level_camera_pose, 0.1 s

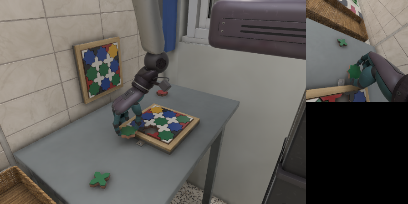R -85 383 539, -1 100 0, -89 -1 -46, 27, tips 15 17 124, 16 74 126, 7 45 63, -10 42 57, -22 41 52. Base. Camera 449, 0 47 89, 100 1 0
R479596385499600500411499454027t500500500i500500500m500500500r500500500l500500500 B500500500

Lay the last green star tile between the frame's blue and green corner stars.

R492596394500600500414500450012t501515497i501485497r500501499l500501499
